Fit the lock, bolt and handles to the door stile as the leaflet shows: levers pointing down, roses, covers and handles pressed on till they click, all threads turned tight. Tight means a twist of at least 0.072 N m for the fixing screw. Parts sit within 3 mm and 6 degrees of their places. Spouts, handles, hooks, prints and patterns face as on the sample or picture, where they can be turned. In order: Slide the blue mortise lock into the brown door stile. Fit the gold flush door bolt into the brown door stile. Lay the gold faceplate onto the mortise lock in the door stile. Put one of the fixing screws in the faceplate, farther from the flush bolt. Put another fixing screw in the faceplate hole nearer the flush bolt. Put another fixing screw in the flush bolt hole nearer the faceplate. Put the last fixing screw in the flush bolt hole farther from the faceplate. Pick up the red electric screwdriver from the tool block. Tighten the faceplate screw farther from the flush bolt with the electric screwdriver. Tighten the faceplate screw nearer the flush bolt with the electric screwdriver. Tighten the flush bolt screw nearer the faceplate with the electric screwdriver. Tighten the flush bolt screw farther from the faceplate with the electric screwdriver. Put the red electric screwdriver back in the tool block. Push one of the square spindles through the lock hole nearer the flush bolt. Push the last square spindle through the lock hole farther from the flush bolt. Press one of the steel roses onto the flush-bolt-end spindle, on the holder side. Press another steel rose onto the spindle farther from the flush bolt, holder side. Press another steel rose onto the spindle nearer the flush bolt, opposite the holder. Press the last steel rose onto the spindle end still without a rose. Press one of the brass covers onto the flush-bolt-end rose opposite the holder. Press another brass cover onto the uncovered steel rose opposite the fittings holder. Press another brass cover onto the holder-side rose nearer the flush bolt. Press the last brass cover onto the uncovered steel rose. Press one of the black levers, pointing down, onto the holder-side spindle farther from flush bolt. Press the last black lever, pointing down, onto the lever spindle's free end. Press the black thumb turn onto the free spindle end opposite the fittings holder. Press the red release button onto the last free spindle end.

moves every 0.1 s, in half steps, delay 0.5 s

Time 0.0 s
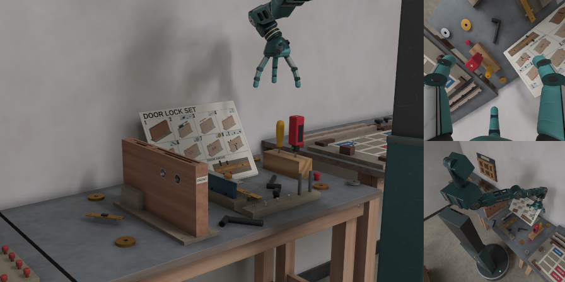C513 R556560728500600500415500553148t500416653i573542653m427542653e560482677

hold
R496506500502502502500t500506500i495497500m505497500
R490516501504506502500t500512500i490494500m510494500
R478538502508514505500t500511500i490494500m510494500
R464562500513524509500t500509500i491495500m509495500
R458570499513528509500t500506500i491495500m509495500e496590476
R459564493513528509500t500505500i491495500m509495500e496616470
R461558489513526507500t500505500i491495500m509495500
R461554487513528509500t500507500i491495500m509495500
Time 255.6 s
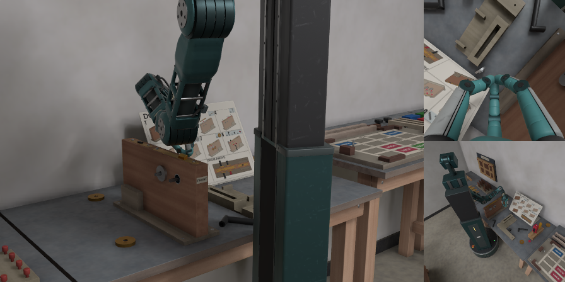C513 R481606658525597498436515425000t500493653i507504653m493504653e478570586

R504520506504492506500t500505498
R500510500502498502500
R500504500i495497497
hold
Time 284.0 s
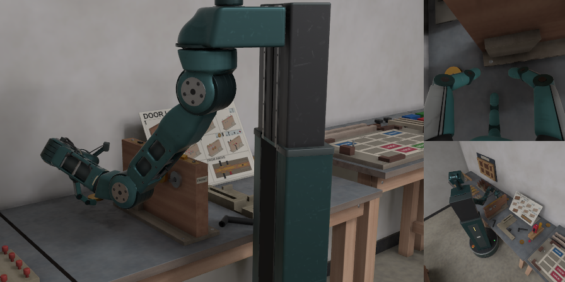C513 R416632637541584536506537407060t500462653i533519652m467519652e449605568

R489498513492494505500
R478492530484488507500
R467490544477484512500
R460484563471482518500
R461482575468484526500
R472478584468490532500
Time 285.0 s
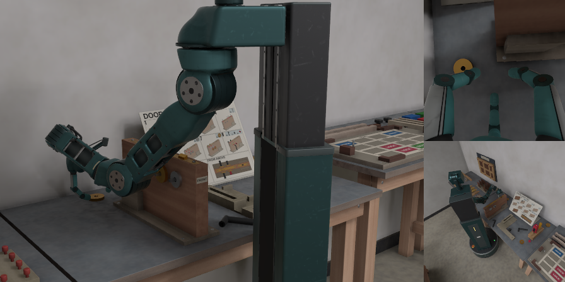C513 R409631646531592526514523404060t500462653i533519652m467519652e446598576

R497508516493502509500
R498510504
R498506502
R500504500
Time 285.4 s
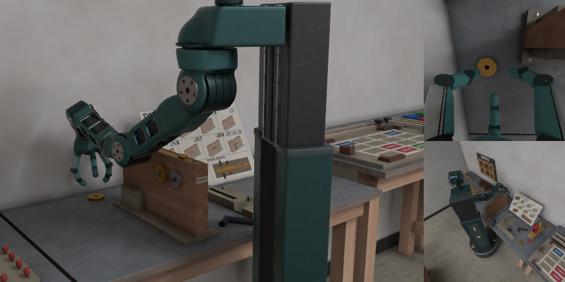C513 R405627662508599507515505401060t500462653i533519652m467519652e447585593

R500502500
hold
hold
R500510500
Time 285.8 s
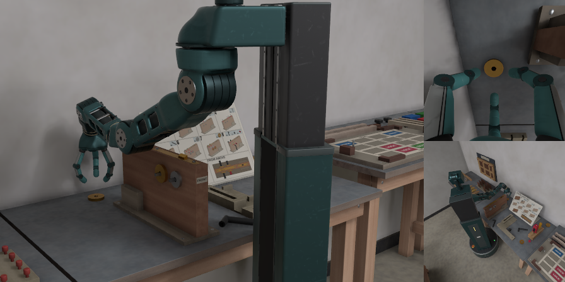C513 R404628666500600499514499401060t500462653i533519652m467519652e448579598

R500522500
R500540498500500502500
R500550498
R500546498
R498532500t500503500i498499500m502499500
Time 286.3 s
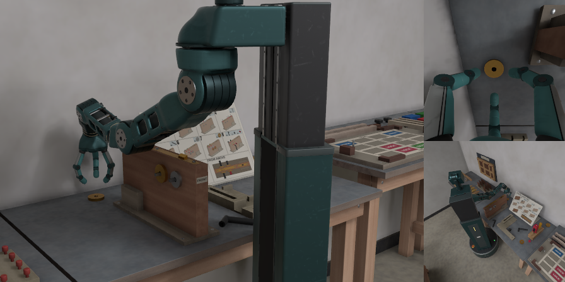C513 R404629666500600500514500401060t500462653i533519652m467519652e448579598

R498524500t500505500i496498500m504498500
R498520500t500505500
R500512500t500505500i496498500m504498500
Rt500505500i496498500m504498500
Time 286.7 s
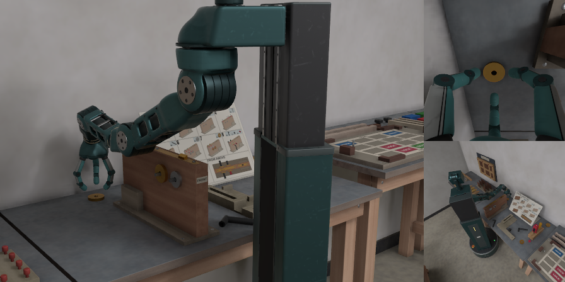C513 R404636666500600500514500401060t500462653i533519652m467519652e449581598

R500502500t500505500m504498500
Rt500505500i496498500m504498500
R500500500t500500499i501500500m504498500
Rt500504499i496498499m504498499
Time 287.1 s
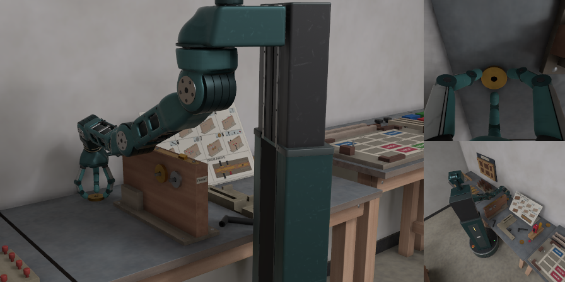C513 R404642666500600500514500401053t500466653i531518652m470518652e448580598

Rt500506498i493496498m506496498
hold
Rt500505499i493496498m506497498
Rt500504499i493496498m506496498
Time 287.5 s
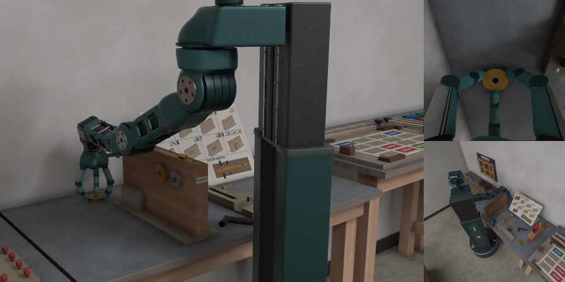C513 R404643666499600500514500401044t500471653i527516652m473515652e448580598

Rt500504498i492495497m507496497
Rt500504499i491495497m509495497
R500502500t500505498i490494496m510494496
R502492500t500506498i488493496m511494496
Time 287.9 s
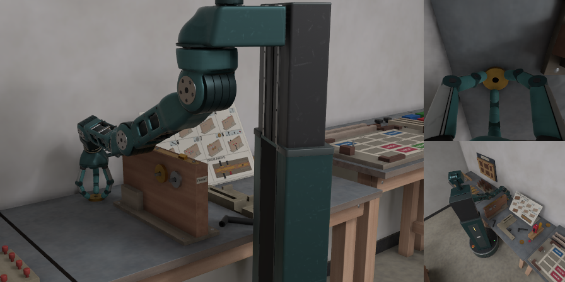C513 R404642666499600500514500401038t500475651i526515652m476514652e448580598

R502478498500498498500t500507497i487493495m512493495
R501464492504496494500
R505456480509494487500t500505498i489494496m510494496
R511458455516492475500
R517462433522490466500t500506497i488493495m511494495
R526464412525492458500t500507497i487492494m513493494
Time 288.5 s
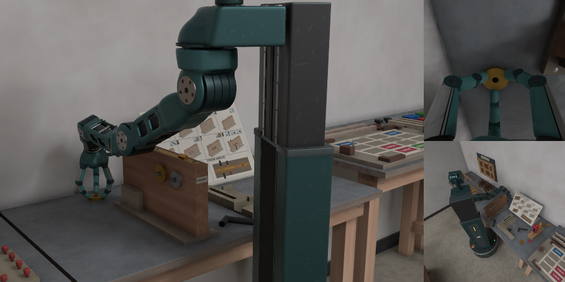C513 R404641666500600500514500401037t500477651i525515652m476514652e448581598

R537466403527496456500t500509497i485491494m514492494
R547468399529500458500t500509496i484491493m515491493
R555472402529504460500
R564474405531508462500
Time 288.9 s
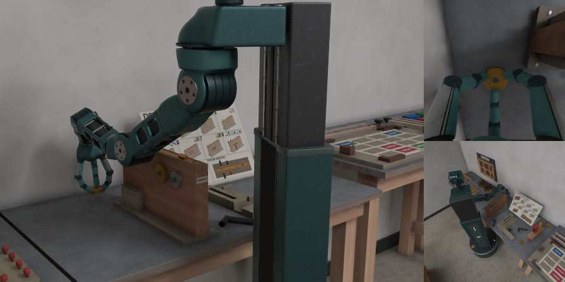C513 R406633660512599508519506402037t500477651i525515652m476514652e448586593

R568476409534510464500
R572478411536510465500
R574478413538508467500
R574478413538506469500
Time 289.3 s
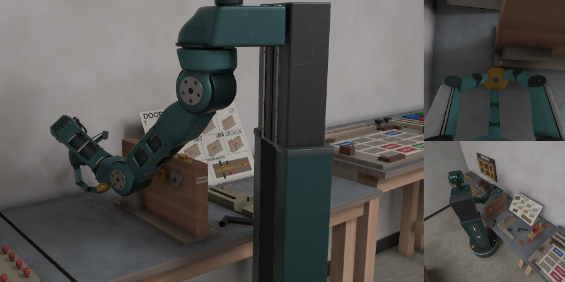C513 R414626641538588528525519405037t500477651i525515652m476514652e447600576

R574478413538506469500
R572478413538506469500
R572480413538504471500
R574480415538504473500
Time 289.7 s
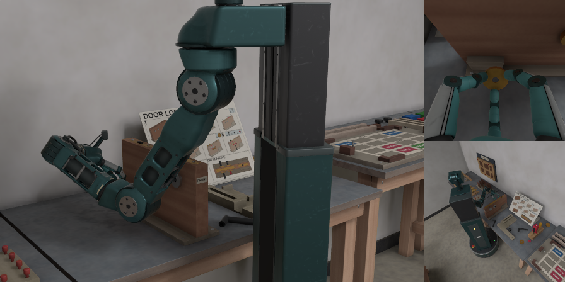C513 R429620623559568544526535410037t500477651i525515652m476514652e454611560

R575480419540504473500
R569484431540504475500
R560488446539504479500
R546494467529504486500
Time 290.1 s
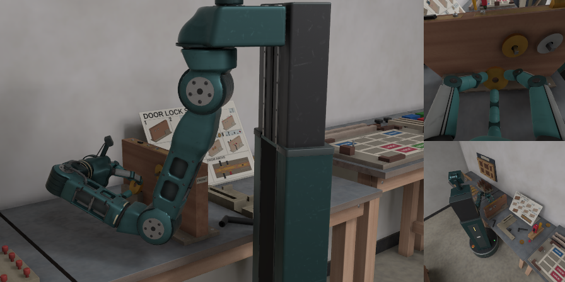C513 R444615606571541557532552421037t500477651i525515652m476514652e468620547

R529498486519504491500
R516500499510502495500t500507497i487492494m513493494
R508500503504502498500t500505498i489494496m510494496
R504500504
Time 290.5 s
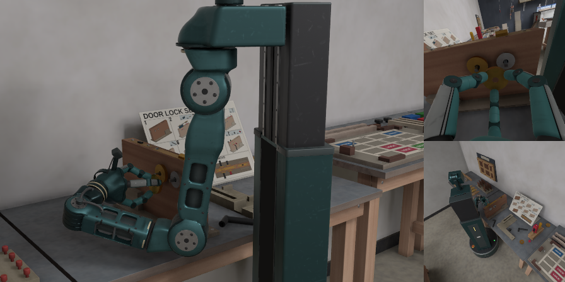C513 R459610590577512563541566437037t500477651i525515652m476514652e485624541

hold
R500500502
hold
hold
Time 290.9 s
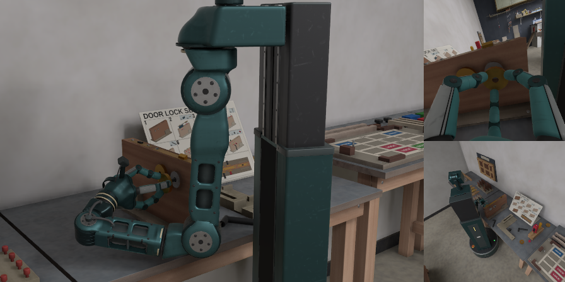C513 R465610588578500562544571445037t500477651i525515652m476514652e493625540

hold
R504496506
R509494511
R515494515
R517496517
R515498515
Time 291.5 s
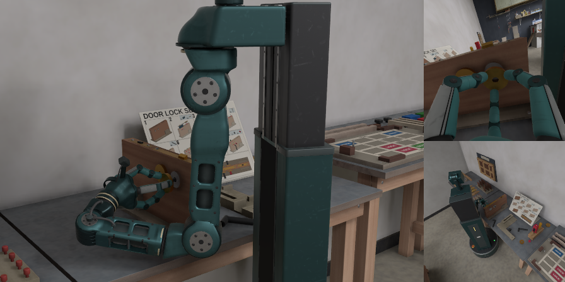C513 R465610588579500562543571444037t500477651i525515652m476514652e493625540

R513500511
R511500507
R508500505
R504500504
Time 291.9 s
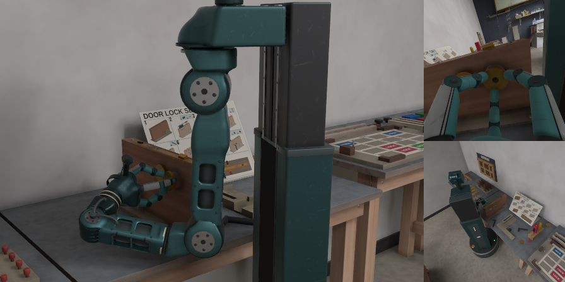C513 R467609590579500562543571444037t500477651i525515652m476514652e495625540

R502500502
hold
hold
R504500504
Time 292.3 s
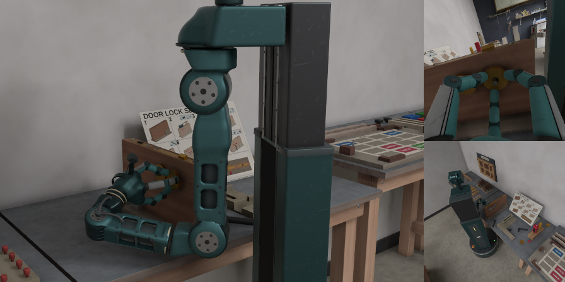C513 R470608593579500562543571444037t500477651i525515652m476514652e498625540

R509500507
R513500511
R517500513t500507498i487493495m512493495
R521500517t500508497i486492494m513492494
R525500520t500509496i484491493m515491493
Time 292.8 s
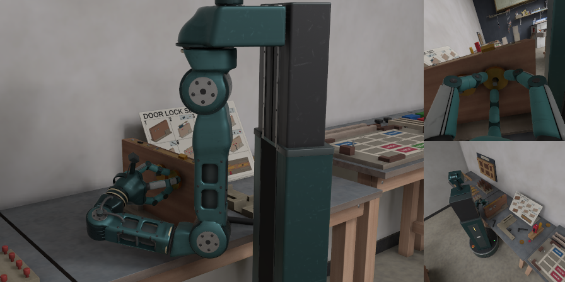C513 R470609593579500562543571444037t500477651i525515652m476514652e498625540

hold
Rt500509497m515491494
hold
hold
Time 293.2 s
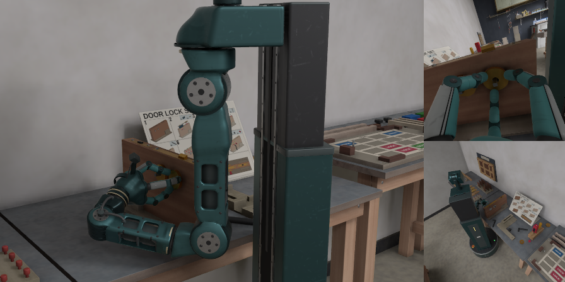C513 R471609593578500562544571445037t500477651i526515652m476514651e499625540

R515500513
R509500507
R504500504t500503499i490494496m510495497
R500500502t500493501i500500499m499500500
R500500500t500485502i507504501m492505501
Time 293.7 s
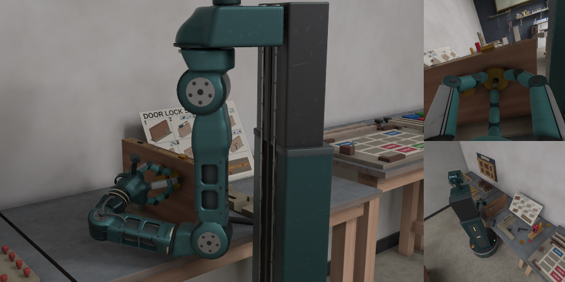C513 R471609594578500562544571445037t500477650i526515652m476514651e500625539

R498498500t500484502i508505501m490506501
R496500496m491505501
R489500491t500497500
R477500482m499501500
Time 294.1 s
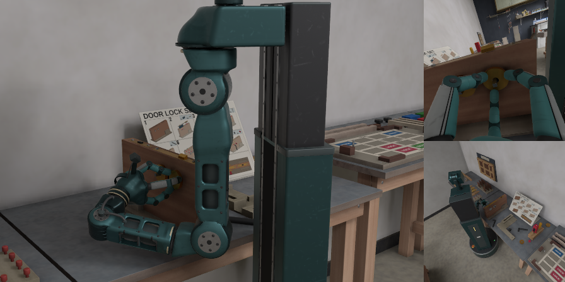C513 R471609593578500562544571445037t500477650i526515652m476514651e499625540

R466498476500498502500
R459490481503486508500
R458482495505474514500
R453474509508462522500
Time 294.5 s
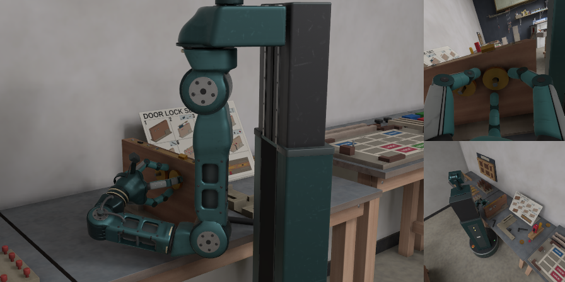C513 R471609593579500562543571444060t500461652i533519653m467519652e498625540

R443468520508456526500
R424468525506458528500
R406470531502464528500
R396474535496468524500
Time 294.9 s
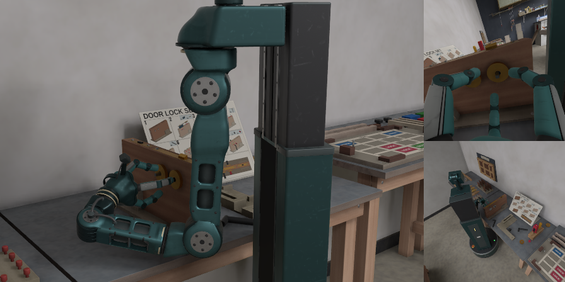C513 R463607589574502567545573448061t500461652i534519653m466519652e494625540

R394476537489472519500
R396478539485474515500
R397480541481474513500
R397482541477470512500
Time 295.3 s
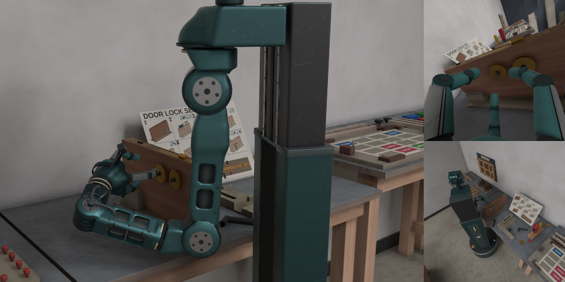C513 R449601594551510585543583464061t500461652i534519653m466519652e493625540

R396482535473464512500
R399480523473458512500
R404478509475454512500
R409474492477452512500
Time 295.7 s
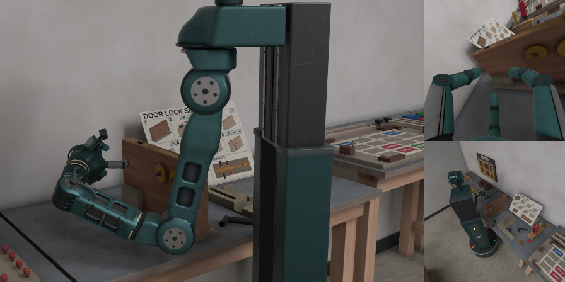C513 R427597602532523592538586465061t500461652i534519653m466519652e478623540

R412470478479450513500
R413466464481450513500
R417462454481452513500
R418460444481454513500
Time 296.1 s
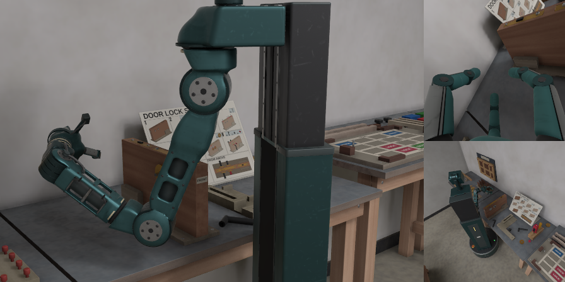C513 R405594608506542591540582460061t500461652i534519653m466519652e466619543

R418458440483456511500
R419458435482460507500
R419460433480464503500
R419462429480470499500
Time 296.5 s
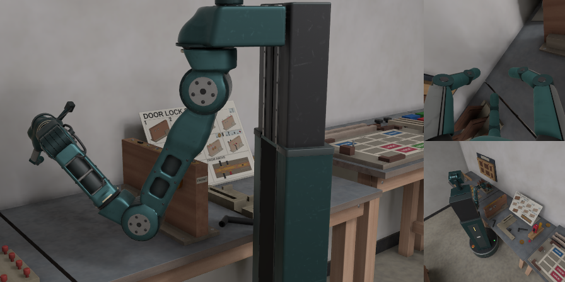C513 R386587603472553580546580462061t500461652i534519653m466519652e459616544

R419462429480474495500
R421458427477478492500
R423456427477482486500
R428454423479486481500
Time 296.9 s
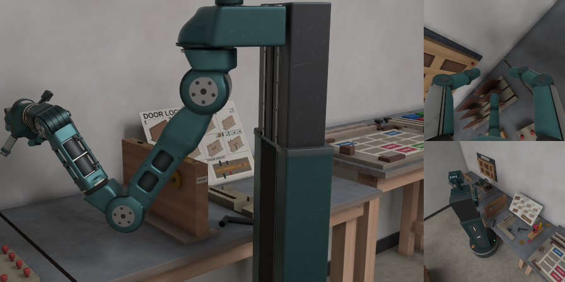C513 R368579590448560560552579467061t500461652i534519653m466519652e450611545

R434454418481490479500
R446454410485494481500
R453456403491496483500
R463466396497494486500
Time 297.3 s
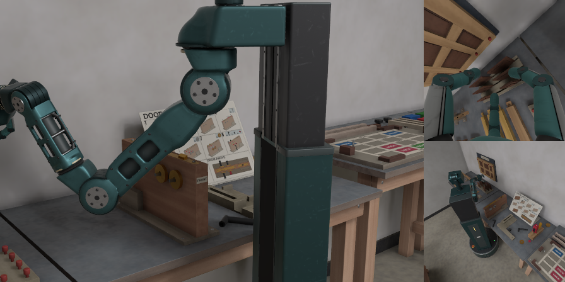C513 R351571575442570541561571465061t500461652i534519653m466519652e436600543

R469478394503490492500
R477490399508488497500
R482498411510488503500
R487502435508490505500
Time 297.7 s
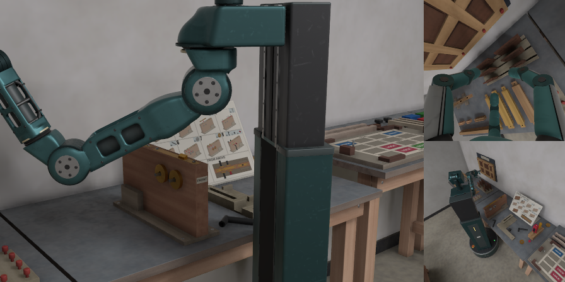C513 R339562557450582528572557461061t500461652i534519653m466519652e421580537

R493502460506494504500
R497500484
R500500496500498500500
hold
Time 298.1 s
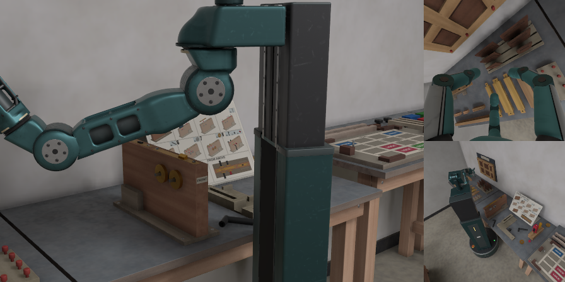C513 R333558536453584527578554467061t500461652i534519653m466519652e417568525

hold
R500500500
B496500495
B488500485
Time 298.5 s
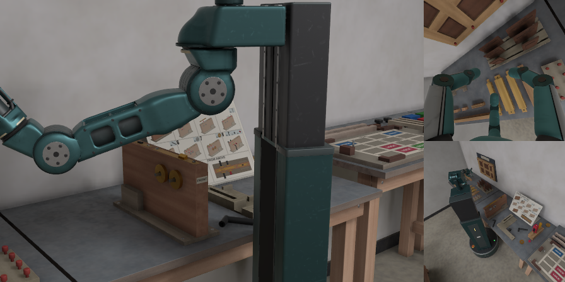C513 R331559528451582529578557472061t500461652i534519653m466519652e418568519

B478501472
R506494506 B469501461
R507494508 B461502452
B454502444
